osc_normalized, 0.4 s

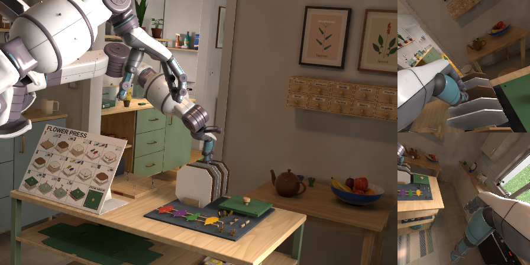R 393 -514 532, 1 -1 -100, 100 0 1, 119, tips 21 -14 152, 30 130 154, 6 130 155. L 840 189 165, 9 8 -99, -59 -80 -12, 0, tips 21 -49 153, 25 -68 155, 9 -54 83. Base. Camera 69 -1783 687, 34 92 -18, 94 -33 8

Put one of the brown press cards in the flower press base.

[0.000, 0.000, 0.000, 0.000, 0.000, 0.000, -1.00, 0.000, 0.000, 0.000, 0.000, 0.000, 0.000, 0.000, 0.000, 0.000, 0.000, 0.000, 0.408, 0.000, 0.000, 0.000, 1.00, 0.001, -0.008, -0.004, 0.001, 0.006, -0.001, 0.000, -0.007, -0.015, 0.000, 0.000, 0.000]
